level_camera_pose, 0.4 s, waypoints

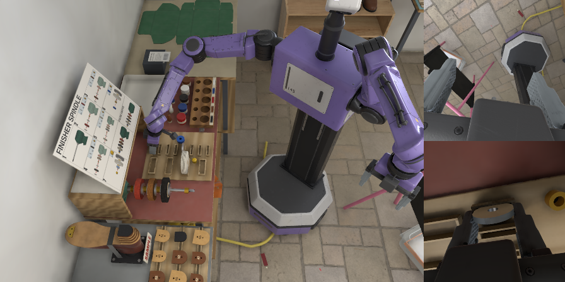R -316 1317 898, -21 98 2, 5 -1 100, 47. L 420 854 422, 0 100 0, -73 0 69, 94. Camera 1347, -3 82 57, 100 4 0
R421829474479598502505499600047 L605714356500600500427500569094

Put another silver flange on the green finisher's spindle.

R426809472479598498506504600036 L605714355500600500427500569094
